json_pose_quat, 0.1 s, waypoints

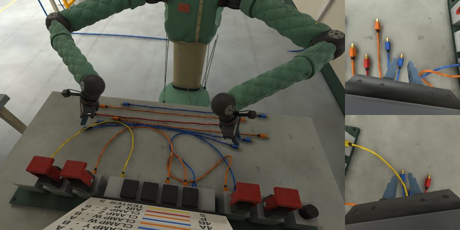R 841 -415 73, 24 -44 -87, -88 -47 0, 30. L 836 275 73, 12 48 -87, 97 -24 0, 28. Base. Camera 1254 54 764, -59 -8 -81, -15 99 1
{"right": {"position": [0.841, -0.415, 0.073], "rotation": [0.133, 0.829, -0.495, 0.222], "gripper": 0.030}, "left": {"position": [0.836, 0.275, 0.073], "rotation": [0.158, -0.761, -0.596, -0.203], "gripper": 0.028}, "base": [0.000, 0.000, 0.000]}

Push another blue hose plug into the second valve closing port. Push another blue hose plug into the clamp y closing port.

{"right": {"position": [0.841, -0.414, 0.068], "rotation": [0.134, 0.829, -0.496, 0.221]}, "left": {"position": [0.835, 0.276, 0.067], "rotation": [0.160, -0.760, -0.596, -0.202]}}
